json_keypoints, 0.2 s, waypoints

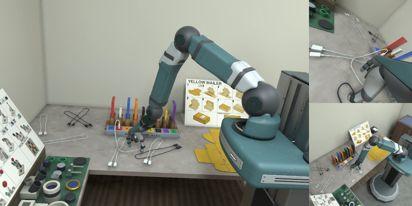R 431 -362 32, -9 10 -99, 69 -71 -14, 47, tips 15 4 123, 15 89 124, 7 44 74. Base. Camera 466 742 707, -9 -93 -37, -99 6 10
{"arm": {"points": [442.6, -373.6, 150.9, 408.1, -338.1, 36.6, 454.4, -385.8, 27.5], "thumb": [15.0, 4.3, 123.0], "index": [14.9, 89.0, 124.2], "middle": [6.7, 43.6, 73.8]}, "base": [0.0, 0.0, 0.000]}

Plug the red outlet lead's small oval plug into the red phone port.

{"arm": {"points": [444.9, -367.0, 138.7, 409.2, -331.4, 24.7, 455.9, -378.8, 15.1], "thumb": [15.1, 4.2, 122.9], "index": [15.0, 89.2, 124.2], "middle": [6.6, 43.4, 73.4]}}
